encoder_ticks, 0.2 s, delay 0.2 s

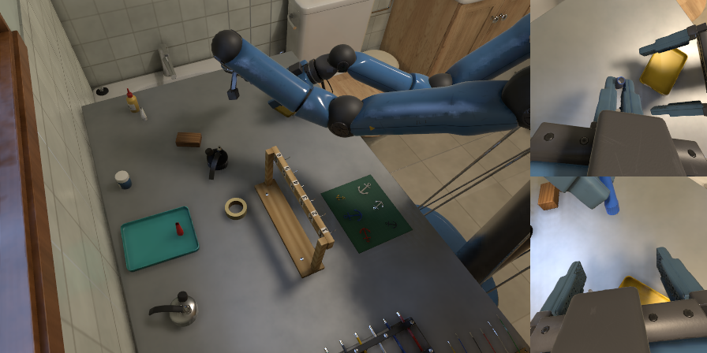R joints -34 31 82 1 -59 0, 667 181 70, 67 46 -58, 56 -83 0, 94. L joints 13 54 59 38 -108 -74, 720 227 129, 15 -56 -81, -97 -25 -1, 11. Torso joints 614. Base. Camera 166 906 831, 35 -48 -81, -80 -61 2
1662,2404,2982,2055,1381,2043,94,2193,2666,2725,2476,822,1203,11,614,0,0,2048

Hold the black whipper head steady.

1666,2404,2980,2060,1383,2040,94,2190,2669,2718,2474,825,1203,0,614,9,-13,2073
